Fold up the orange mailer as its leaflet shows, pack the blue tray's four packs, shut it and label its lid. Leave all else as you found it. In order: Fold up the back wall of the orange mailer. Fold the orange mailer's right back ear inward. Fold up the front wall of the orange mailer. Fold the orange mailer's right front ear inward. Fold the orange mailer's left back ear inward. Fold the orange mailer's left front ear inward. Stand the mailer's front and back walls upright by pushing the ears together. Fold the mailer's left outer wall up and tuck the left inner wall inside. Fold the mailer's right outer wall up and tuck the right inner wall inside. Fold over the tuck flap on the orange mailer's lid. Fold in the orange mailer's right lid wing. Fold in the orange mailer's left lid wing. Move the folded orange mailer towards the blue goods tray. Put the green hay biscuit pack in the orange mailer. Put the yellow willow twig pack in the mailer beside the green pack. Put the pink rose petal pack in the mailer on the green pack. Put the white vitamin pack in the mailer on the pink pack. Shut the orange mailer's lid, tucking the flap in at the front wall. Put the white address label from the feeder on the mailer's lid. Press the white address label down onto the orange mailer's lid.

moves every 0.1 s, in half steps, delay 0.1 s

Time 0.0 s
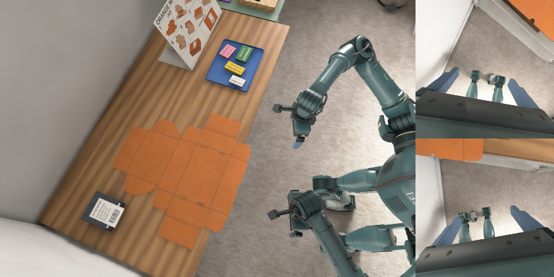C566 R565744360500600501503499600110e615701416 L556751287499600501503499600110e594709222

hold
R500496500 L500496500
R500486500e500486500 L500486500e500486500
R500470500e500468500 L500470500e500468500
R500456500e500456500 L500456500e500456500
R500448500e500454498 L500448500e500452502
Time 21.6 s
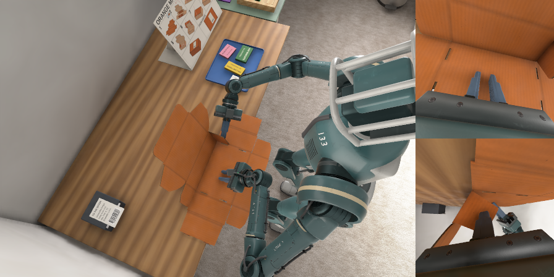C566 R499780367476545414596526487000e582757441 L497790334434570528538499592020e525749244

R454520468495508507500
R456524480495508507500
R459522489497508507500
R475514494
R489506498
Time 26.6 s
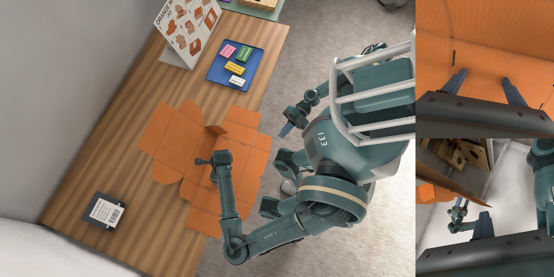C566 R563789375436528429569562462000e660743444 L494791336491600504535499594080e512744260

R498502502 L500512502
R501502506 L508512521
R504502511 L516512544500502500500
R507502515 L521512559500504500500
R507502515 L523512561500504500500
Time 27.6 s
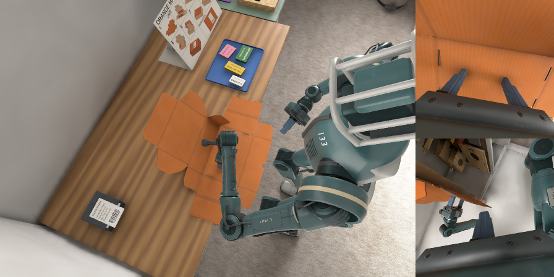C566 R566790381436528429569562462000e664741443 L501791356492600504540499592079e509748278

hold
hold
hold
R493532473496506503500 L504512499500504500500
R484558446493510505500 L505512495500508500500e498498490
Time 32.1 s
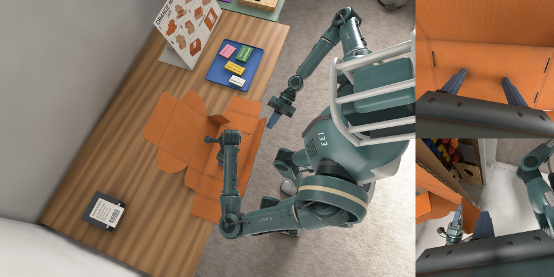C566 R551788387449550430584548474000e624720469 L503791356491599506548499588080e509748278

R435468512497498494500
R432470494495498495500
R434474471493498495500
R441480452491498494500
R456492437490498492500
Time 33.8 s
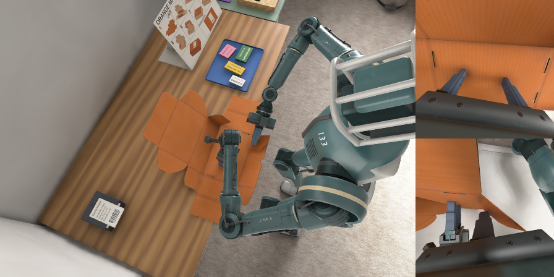C566 R533785365469546417594528481000e591725464 L503791356492599505548499588080e509748278

R475474555506506513500 L502512500
R478476583506502523500 L502504500
R492486593505494526500 L502492500500500498493
R503488597507492517500 L501474494502496498500
R506476590511494504500 L498460486505492495482
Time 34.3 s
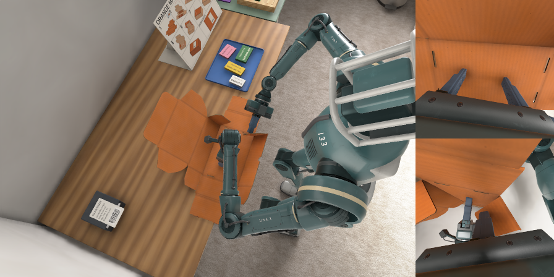C566 R530781380463544418589541482000e604725467 L503791356492600505548499588079e509748279

R501464565517502483500 L490464469514480487500
R495458540524510465500 L483476452521466480486
R484458513527516457500 L478488443524458473500
R475460494527522457500 L475492441525456471486
R463466472525526457500 L471494438527458467500
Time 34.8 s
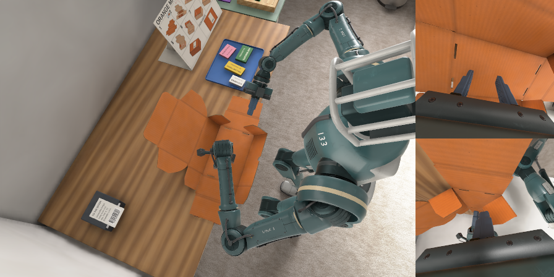C566 R528771395471566431596524484000e603707469 L499783345505598521521479595046e513746260

R453472452525528461500e380420463 L464496435526460465486
R449486432527524467500e364418443 L455496431526464463500
R449500420526520473500 L448498426525468459488
R455522410523516480500 L442502423527470457500
R462542413518512487500 L436508426526474455489
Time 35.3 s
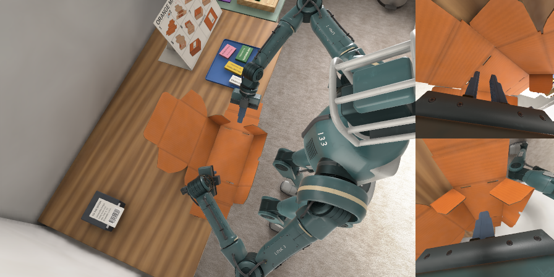C566 R517767381481586453595503468000e576692458 L489781329523586545482458589019e521744244

R470566426509506492500 L427508434524476453500
R478584445504502497500e434534439 L423510447520476454491
R486584466e456540457 L425514477511478459500
R492572479e473536472 L429516503504484465500
R498554490 L442514518499490474500
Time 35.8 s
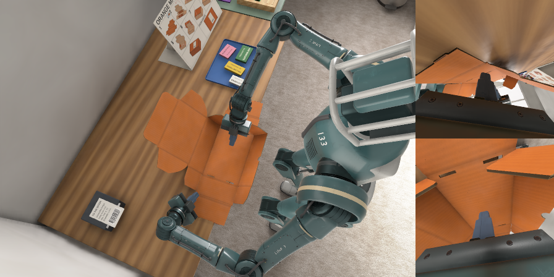C566 R510785364485591462593500463000e553697438 L469784314542559569443458571000e515745254

R499532496 L458512524497494482500
R500514500 L470510524496496489500
R502510500 L471508521496496491500
R500510502 L471508521497496492500
R500512500 L480506516497498494500
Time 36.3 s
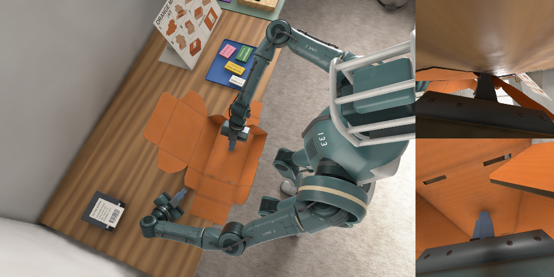C566 R509792363484591462593500463000e552700437 L459787319546553571434467568000e506741269

L491504508
hold
L498502498500498500500
hold
hold
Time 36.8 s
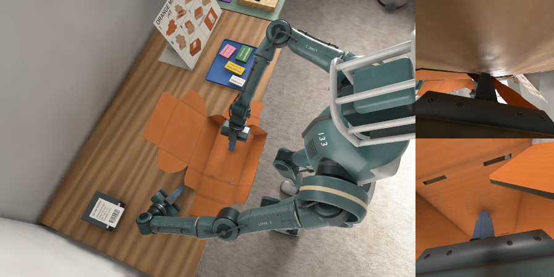C566 R509792363484591461593501463000e552700437 L457787321547553571433470567000e503737278

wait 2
L498502500
L498504500
Le492486522
Le493488518
Le497496505
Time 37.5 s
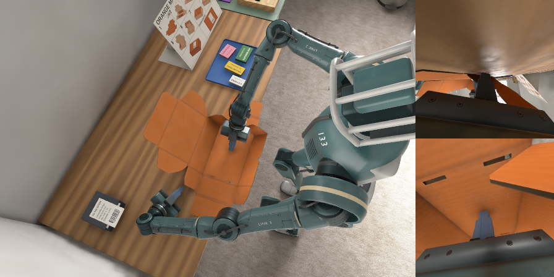C566 R509792363484591462593501463000e552700437 L457788321547553571432470567000e502735280

Le498502498
Le498500498
L498500500e496500501
L500502502500500498500e504506491
L510506512499494494500e518534462
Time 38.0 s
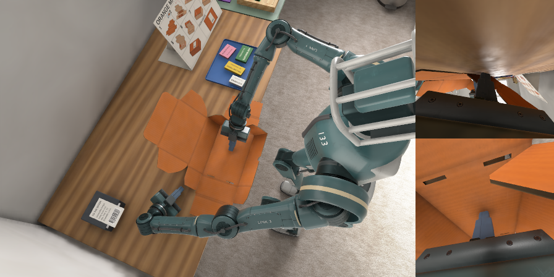C566 R509792363484591461593501463000e552700437 L457788321547553571432470567000e502735280

L522510520498490490500e533548443
L529508523498486488500
L538496522500490490500
L549480512503494493500
L553466503505498495500
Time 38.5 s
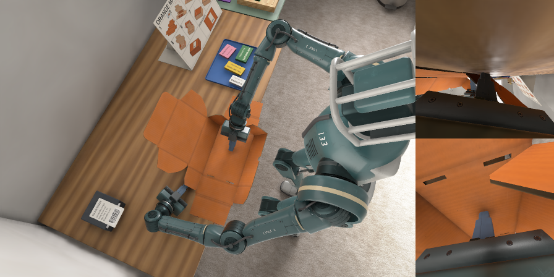C566 R509792363484591461593501463000e552700437 L463788325545550574425476562000e510745267

L554456496505500495500
L552456507506498497500
L551462525504494497500
L547474546504490497500
L539486558506488499500
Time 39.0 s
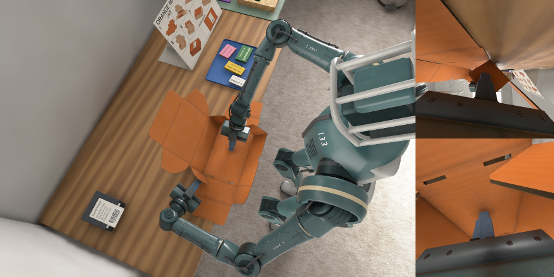C566 R509792363484591462593501463000e552700437 L477779328543546577422476558000e520750251

L526500564509488503500
L514510569511490504500
L501520563511492504500
L493526550509492503500
L487530539507492503500
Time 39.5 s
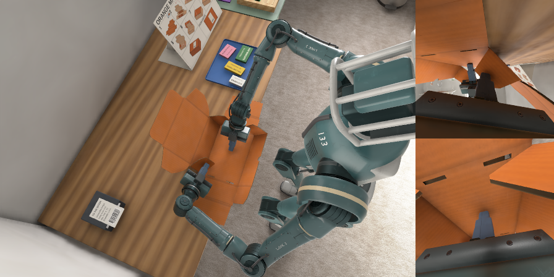C566 R509792363484591462593501463000e552700437 L482779345534541585417470547000e525757254

L485530531504494501500
L487522521502496502500
hold
hold
L498502500
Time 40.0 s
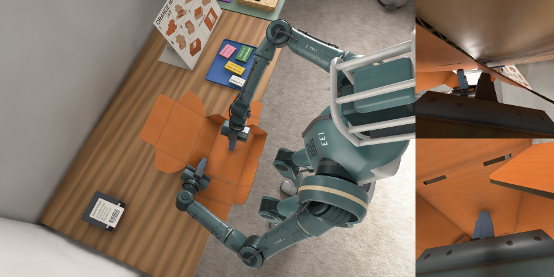C566 R509792363484591461593501463000e552700437 L480784351530539587416467543000e525759258

hold
hold
L509478472498504500500
L520460440
L521468411500496510500
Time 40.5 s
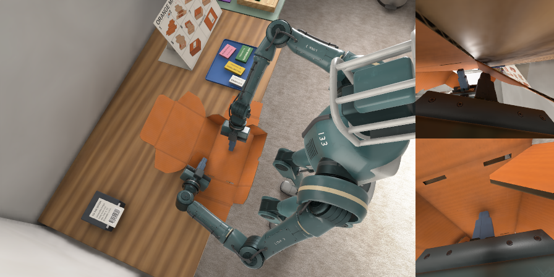C566 R509792363484591461593500463000e552700437 L481783349531539587416467544000e525758257

L520490397505486517500
L525506388505484519500e574464393
L532514385503490518500
L543514389501496514500
L552514395498502513500
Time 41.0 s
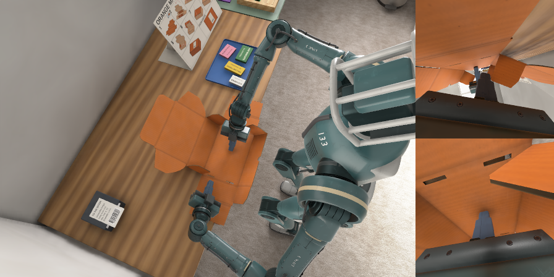C566 R509792363484591462593501463000e552700437 L489780318516541590419454536000e545747227

L559512412496502509500e558430437
L565512429497502507500e563446452
L569514445497500505500e583488473
L578518458496494503500e603506484
L578520480494490501500
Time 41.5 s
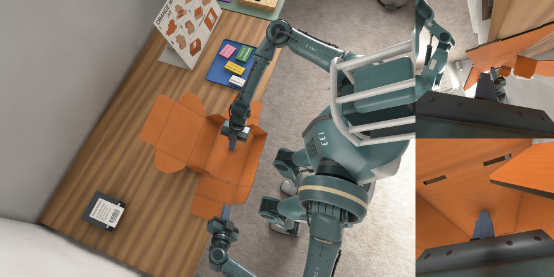C566 R509792363484591461593501463000e552700437 L504783300513545588422449537000e560737217

L570522506494490499500
L549518534494494499500
L520512555
L492500558498500498500
L465480543497502496500
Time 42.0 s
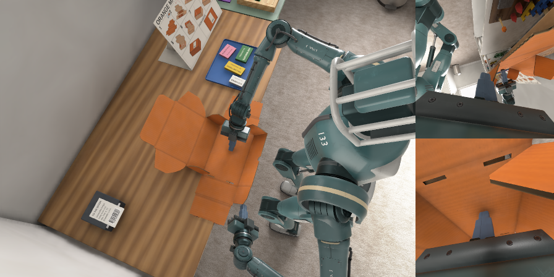C566 R509792363484591461593501463000e552700437 L518787305507549587420450535000e571737215

L451466535499504494500
L453464543499502492500
L463466553501500492500
L481472562503500491500
R502512500 L498484569502502489500
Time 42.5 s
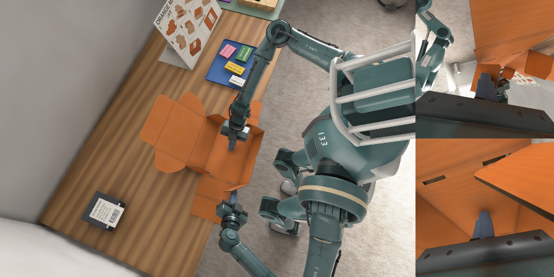C566 R509792363484591462593501463000e552700437 L508779317512549586418455536000e553738219

L517496572502504487500
L530508564501506486500
L539518550501510486500
L543526535499512486500
L543530525499514484500
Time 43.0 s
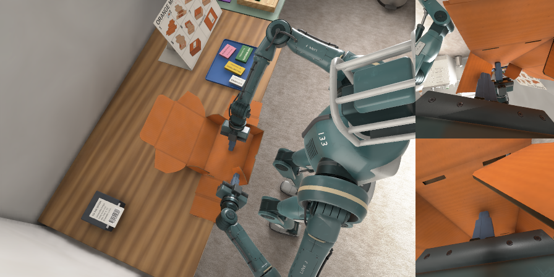C566 R509792363484591462593501463000e552700437 L514779332521546586416464540000e548747226

L535526514498512488500
L518514507499506494500
hold
hold
hold
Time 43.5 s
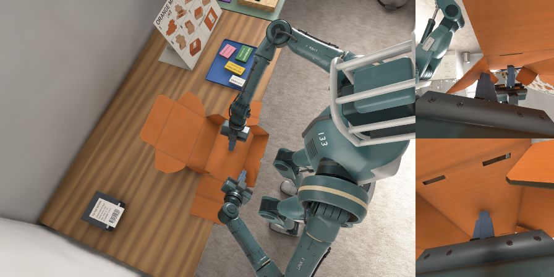C566 R509792363484591462593501463000e552700437 L521784336532545584417471547000e547751229

hold
L471482487501496508500
L444466471505494515500
L426472448512498520500
L425490434514506522510
L436496438511508518509
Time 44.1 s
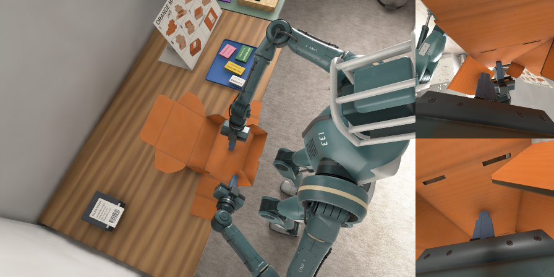C566 R509792363484591461593501463000e552700437 L509779328525543586420460544000e547748227

L452494450506508511516
L470486467492502503500
L481478483477496498525
L487472494466490494500
L489472496460488493519
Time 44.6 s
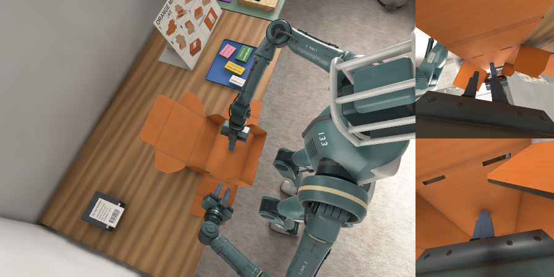C566 R509792363484591462593501463000e552700437 L500775318525550583423458548031e544743225

L489472498458486491500
L490474500460486491517
L487476504462486493500
L483478509467488496517
L480482516469488497500
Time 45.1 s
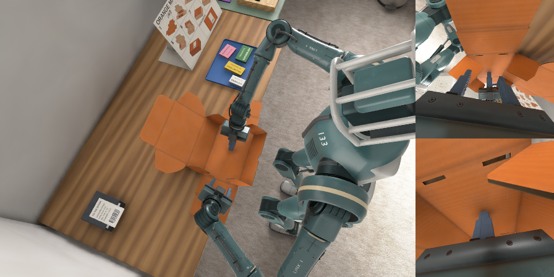C566 R509792363484591462593501463000e552700437 L497768319520575563415482549063e535734225

L480486522469486499517
L477488529469486499500
L475490533469486499518
L474492535467486500500
L474492535468486502517
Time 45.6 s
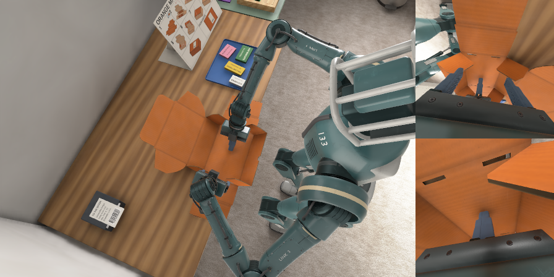C566 R509792363484591462593501463000e552700437 L492764326515590541409496541097e521738239

L476490535470486501500
L479490530472488501500e453482567
L485494521482492501500e469480542
L493498507
L498500500500500500500
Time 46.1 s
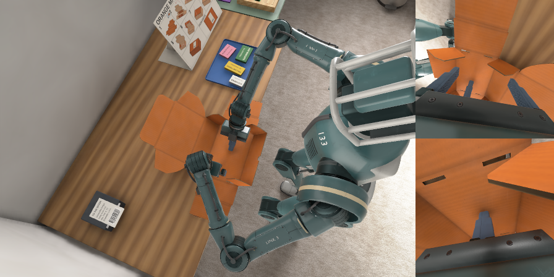C566 R509792363484591461593501463000e552700437 L487762333511597521405504532110e509736256

hold
L498504500
L489514504499500496500
L479526506496500491500
L483530505496502487500
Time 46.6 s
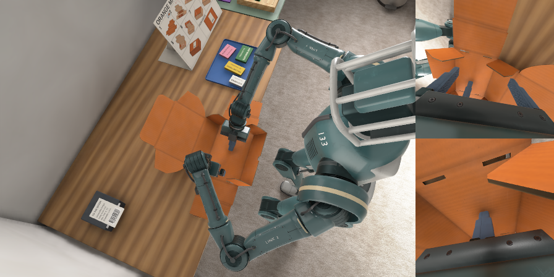C566 R509792363484591462593501463000e552700437 L485764333513597520406506532110e508736257

L496526503495502485500e494496511
L515514495e498486488
L528504489500500500500
L540504483
L544506484
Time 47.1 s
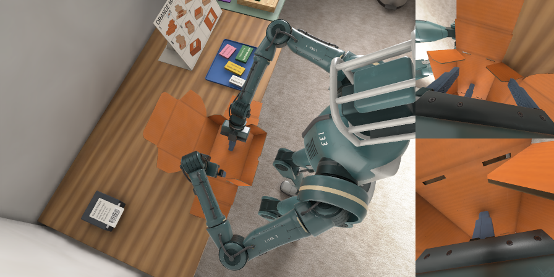C566 R509792363484591462593501463000e552700437 L488767333519596518406512533110e508735257

L544508484497498494500
L546510484496500491500
L545514482495500485500
L544516482495500483500
L530522488497500496500
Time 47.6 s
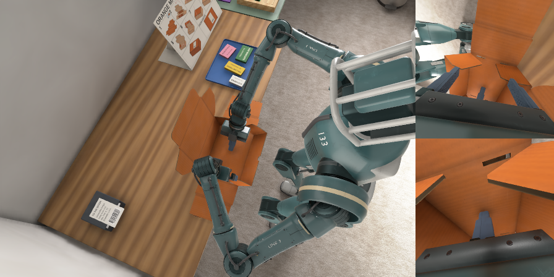C566 R509792363484591462593501463000e552700437 L500768328525595517407518533109e512736251

L515526495502498512486
L500520502
L493514505500500500473
L490512510
L492512510498500498477
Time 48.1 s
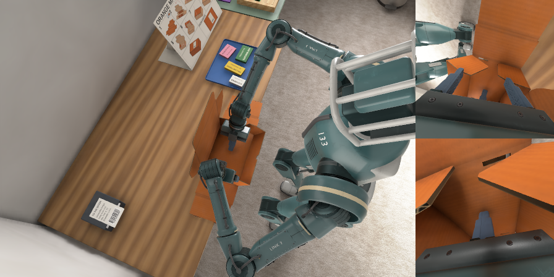C566 R509792363484591462593501463000e552700437 L501770329520596519406513533083e513737249

L490512510
L490512512500500502482
L490512512501500506500
L492512512501500508483
L490514512505500515500
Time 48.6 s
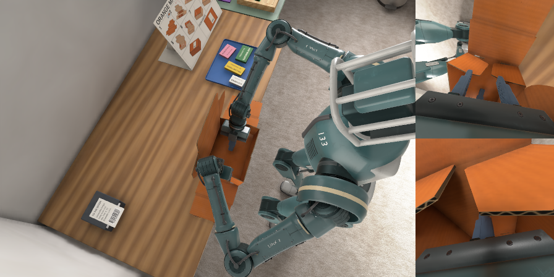C566 R509792363484591462593501463000e552700437 L499772331518597518406512532051e512737252

L490514512508500523500
L493512505507500517500
hold
hold
R494496501500494498500
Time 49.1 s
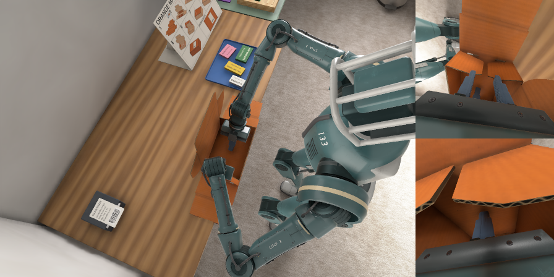C566 R509792363484591462593501463000e552700437 L497773333507597523406499533041e513738250

R491484508498488498500 L500510500498498500500
R502484534492490503500
R520498555489496504500 L500510498498500500500
R518516542491500504500
R504524513 L500508498500500500496
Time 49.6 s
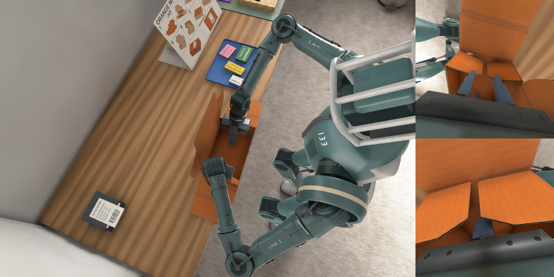C566 R511791371485588455595500468000e560704447 L497773333507597523405499532041e513738250

R500518500 L499490496504500497500
R500514500 L499472494511502492489
L497470496528506485500
L497482492541506478495
L496492491549506477500
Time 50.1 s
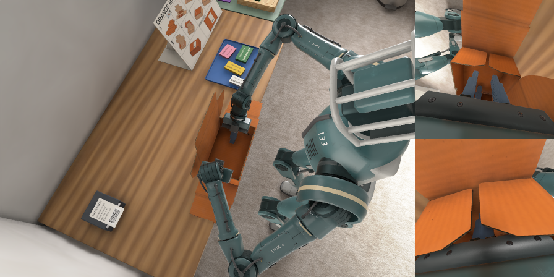C566 R511792371484588456595501468000e560704446 L497768332517590539407502536025e517737243

L497494492551508479495
L497496492553508480500
L494496491554506482493
L492496487554504486500
L493498481554500492496
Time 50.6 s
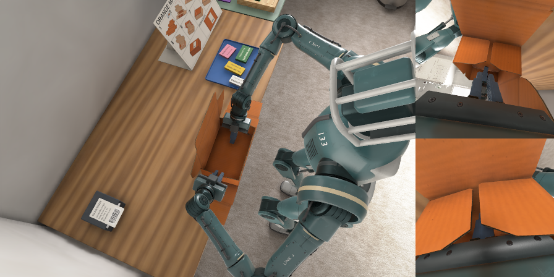C566 R511792371484588456595501468000e560704446 L496766330532562572409499541013e526739234

L492506467553494503500
L493516450551490513500
L498530431542486521500
L505544414534484522493
L514552408524484522500
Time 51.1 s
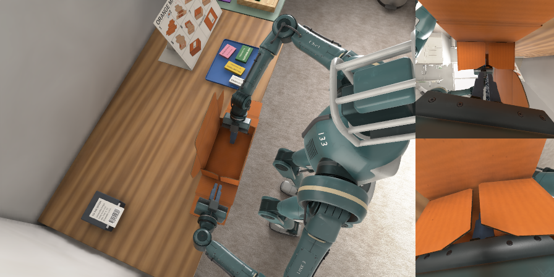C566 R511792371484588456595501468000e560704446 L494770316521528594408475529003e542742225

L522556409518482523500e592520481
L531556411506478521500e601516484
L537558410493474519500e606500481
L543556413485472519500e609486483
L544554419481472518500e611492494
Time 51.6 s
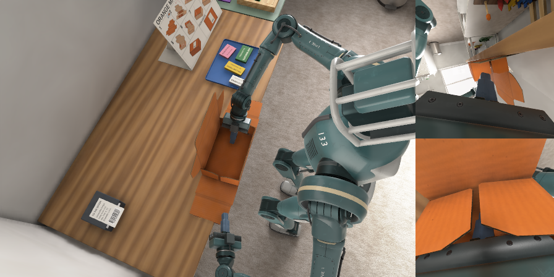C566 R511792371484588456595501468000e560704446 L502786289493525597412453506000e573742218

L530534450486482511500e574500503
L511514482
hold
hold
hold
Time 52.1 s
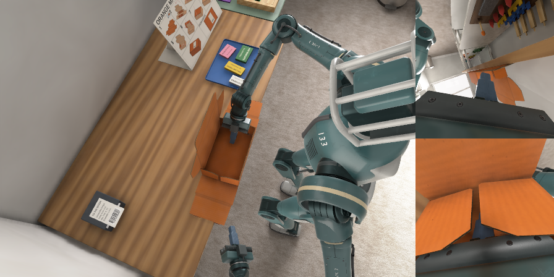C566 R511792371484588456595501468000e560704446 L506790282484530594414449502000e582742218

hold
L500500502
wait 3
L490530502500496500500
L481554506500494500500
L472544515500494500500
L465516522
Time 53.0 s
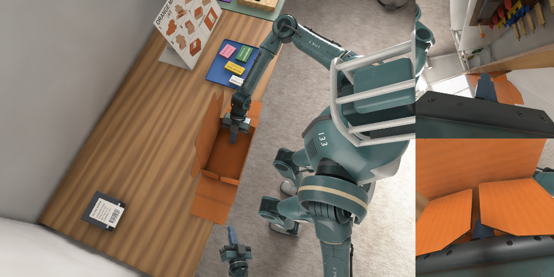C566 R511792371484588456595501468000e560704446 L505796283482530594414449500000e581746220

L462500527
L465488529498502502500
L477458520500508512500
L492426512501514526500
L499418514501518540500e502484489
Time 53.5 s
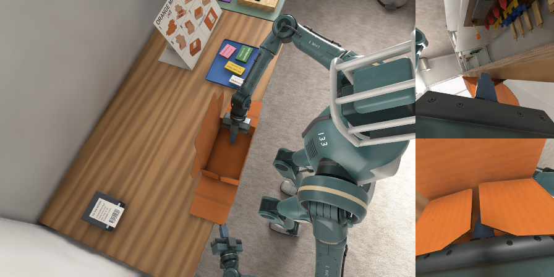C566 R511792371484588456595501469000e560704446 L496792289482529594417444502000e574748221

L500426524501522549500
L497442529500524555500
L495454531500522557510
L495460531500518559507
L495464531500516559507
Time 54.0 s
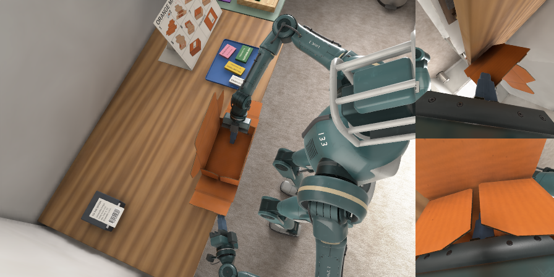C566 R511792371484588456595501468000e560704446 L496776294488524596449415515003e574749222

L495468531500514559500
L494470534502510559513e498526521
L492470544502508546500e491522518
L489470555502504532515e481518518
L488476559501502516500
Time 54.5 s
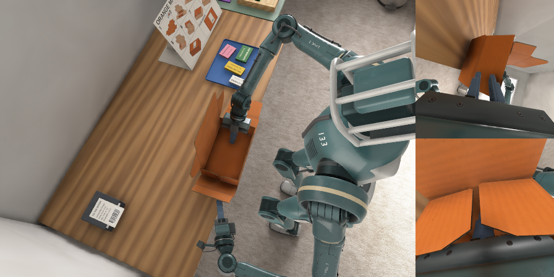C566 R511792371484588456595501468000e559704446 L495767303489518598499402518019e573756227

L488484555501500506519
L489492551500500500500
L488496549500500498519
L490500545498500498500
L491504542496500501519
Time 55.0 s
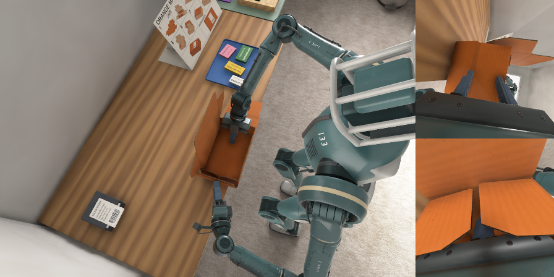C566 R511792371484588456595501468000e559704446 L492763319489517598506402517059e564759231

L493506540
L493510540494498501520
L492518546490498502500
L492522548485500505500
L497522541468500512500
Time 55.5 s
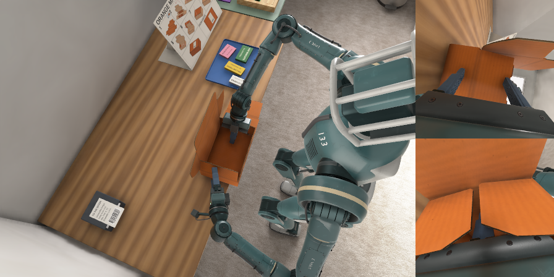C566 R511792371484588456595501468000e559704446 L490765329488521597508403522088e558760233

L503520530452500517496
L508520523444500518500
R502512498496500499500 L509522519442502518490
L507526517441502521500
L506528513442500518492
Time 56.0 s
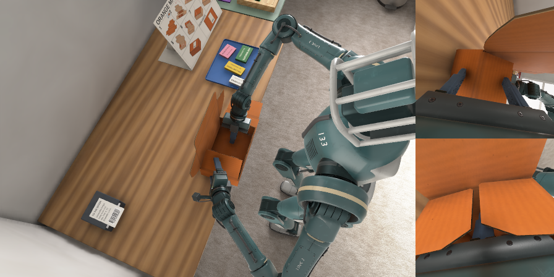C566 R511792371484588456595501468000e560704446 L491770337482560578522425563079e539749232

L504530509442500518500
L503530508442500518489
L500532502442500518500
L498534498446500518484
L495534493460500513500
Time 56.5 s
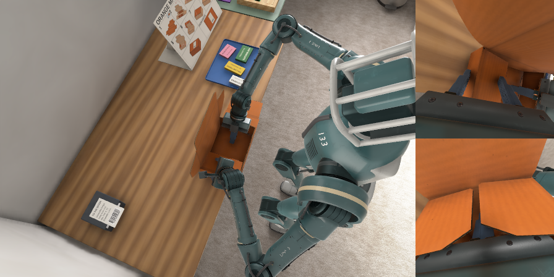C566 R511792371484588456595501468000e560704446 L491776338468585542530467589061e527753246

L493536493475502507481
L486546492478502504500
L481550493481502505490
L484536493486500502487
L490516490494500501479
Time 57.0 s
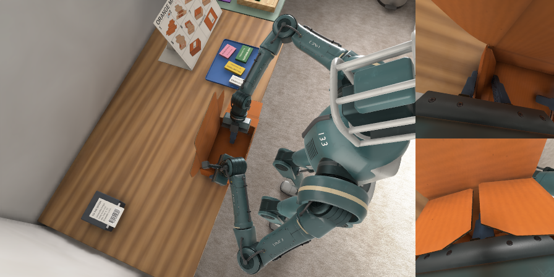C566 R511792371484588456595501468000e560704446 L488785336460590518533496594032e523755255

L494508487
L493508485496498499490
L493506485494498499490
L493506485494498501490
L494504487494500501490
